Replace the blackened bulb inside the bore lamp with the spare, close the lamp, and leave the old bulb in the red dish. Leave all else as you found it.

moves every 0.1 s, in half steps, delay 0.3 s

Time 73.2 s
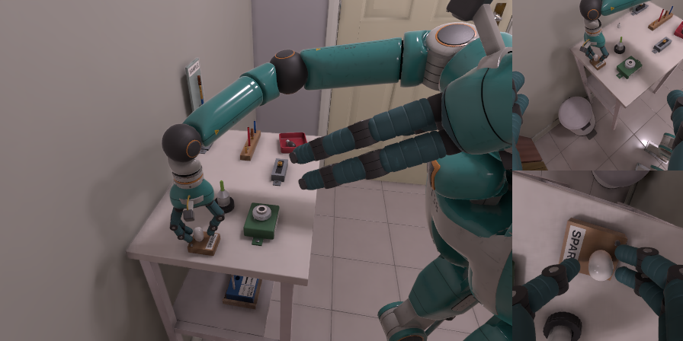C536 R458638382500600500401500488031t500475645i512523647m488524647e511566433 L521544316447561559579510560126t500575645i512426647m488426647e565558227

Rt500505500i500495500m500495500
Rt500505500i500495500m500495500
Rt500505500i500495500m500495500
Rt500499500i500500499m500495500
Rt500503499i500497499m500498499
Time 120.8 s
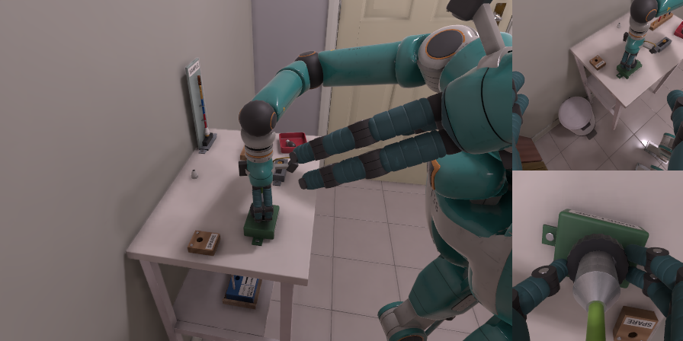C536 R493634398500600500492500400049t500466645i512532646m488532647e528576463 L521544316447561559579510560126t500575645i512426647m488426647e565558227

hold
Rt500507499i500495499m500495499
R499498498500498500500t500501500i500500501m500500501
R499500498t500499500i500502500m500502500
R500500500500490500500t500498500i500503500m500503500
R500502500498448501500t500497500i500504500m500504500
R500500500498406501500t500496500i500506500m500506500
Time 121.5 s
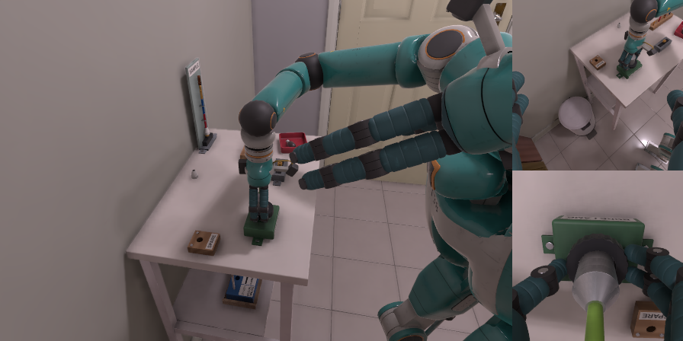C536 R493634397500600500487500401052t500464646i512533647m488533647e528577463 L521544316447561559579510560126t500575645i512426647m488426647e565558227

R500500500500386500500t500496500e496480501
R500500500500382500500t500498500
R501500502500382500500
R501502502500382500500
R500500500500382500500
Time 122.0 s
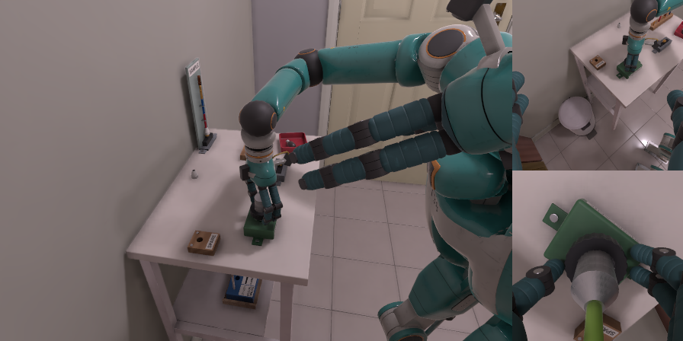C536 R493634397500600500555500416062t500459646i512538647m488539647e528574463 L521544316447561559579510560126t500575645i512426647m488426647e565558227

R500500500500382500500
R500500500500382500500
R500500500500382500500
R500500500500382500500
R500500500499382498500
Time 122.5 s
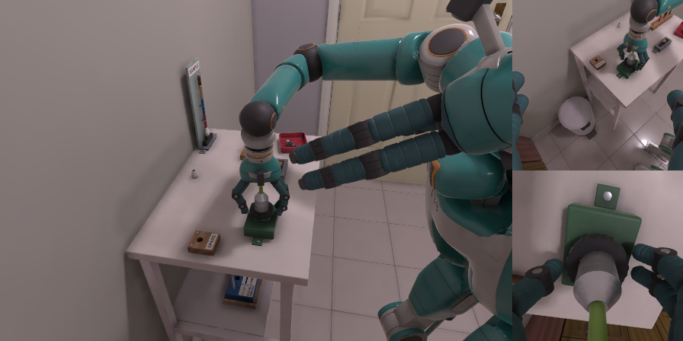C536 R493634397500600500597500523063t500459646i512539647m488540647e527571463 L521545316447561559579510560126t500575645i512426647m488426647e565558227

R500498500498382499500
R500500500498382501500
R501500502500382500500e496484501
R500500500500380500500
R500500500498380501500
